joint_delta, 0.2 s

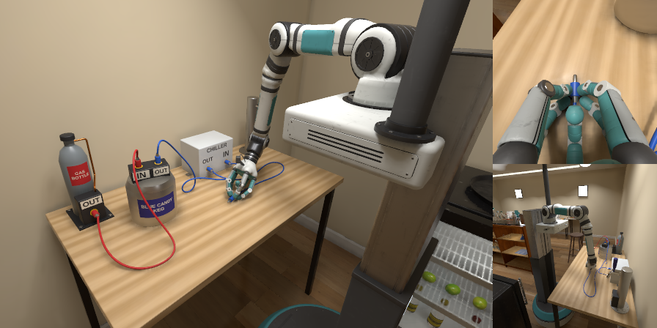R joints 16 82 86 52 52 -23, 479 45 16, -17 69 -71, 71 -41 -57, 22, tips 0 -20 147, 19 -6 146, 10 13 146, 13 -17 93, -15 -6 146. Torso joints 924. Base. Camera -162 668 606, 61 -65 -45, -71 -70 5

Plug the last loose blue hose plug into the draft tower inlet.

R500501500501499500499t500500500i500500500m496497500r500500501l504503499 B500500500
